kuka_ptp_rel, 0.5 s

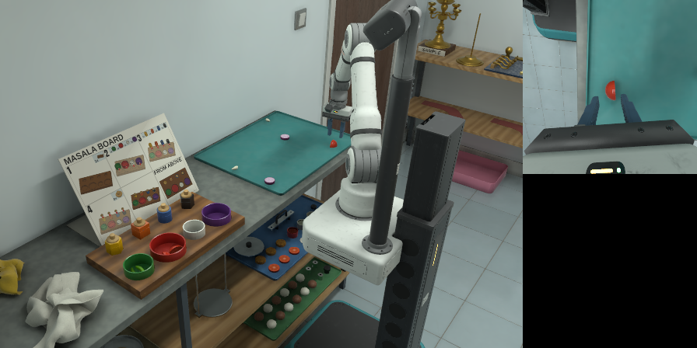R joints 50 31 107 0 42 -151, 393 -390 61, 0 0 -100, 98 19 0, 40. Torso joints 494. Base. Camera -558 1335 1043, 52 -68 -52, -79 -61 1

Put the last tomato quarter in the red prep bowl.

PTP_REL {A1 -0.11, A2 2.61, A3 0.60, A4 -0.01, A5 -3.22, A6 1.13}
